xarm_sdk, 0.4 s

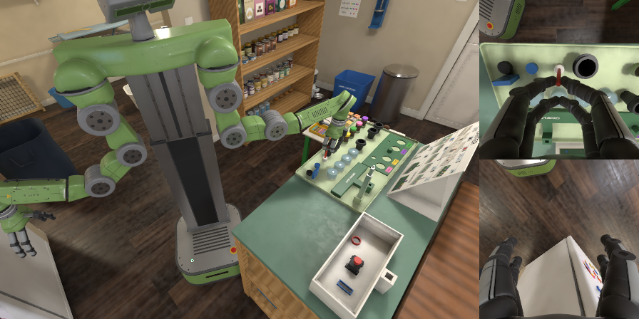R 188 -583 107, 0 0 -100, 100 -10 0, 126, tips 18 -74 147, 18 74 147, -18 74 147, -18 -74 147. L 55 685 97, 0 0 -100, -50 87 0, 3, tips 19 8 147, 18 -11 147, -18 -5 146, -18 6 146. Base. Camera 787 127 853, -72 11 -69, 22 97 -8
right.set_servo_cartesian([188.2, -583.0, 106.7, 179.8, -0.1, 84.3])
right.set_gripper_position(850)
right.move_thumb(18.4, -73.8, 146.7)
right.move_index(18.4, 73.7, 146.7)
right.move_middle(-18.4, 73.7, 146.7)
right.move_ring(-18.4, -73.7, 146.7)
left.set_servo_cartesian([55.1, 684.9, 97.2, -180.0, -0.1, -150.2])
left.set_gripper_position(17)
left.move_thumb(18.8, 7.9, 146.6)
left.move_index(18.4, -10.7, 146.8)
left.move_middle(-18.4, -4.9, 145.6)
left.move_ring(-18.4, 5.9, 145.8)
base.move(0.0, 0.0, 0.0)

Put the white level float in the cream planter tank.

right.set_servo_cartesian([188.3, -583.0, 106.6, 179.9, -0.2, 84.3])
right.move_middle(-18.4, 73.6, 146.7)
right.move_ring(-18.4, -73.6, 146.7)
left.set_servo_cartesian([57.1, 684.5, 108.8, -180.0, -0.1, -150.2])
left.set_gripper_position(0)
left.move_thumb(18.8, -5.8, 139.8)
left.move_index(18.4, 10.8, 135.9)
left.move_middle(-18.4, 12.9, 135.8)
left.move_ring(-18.4, -11.1, 136.8)
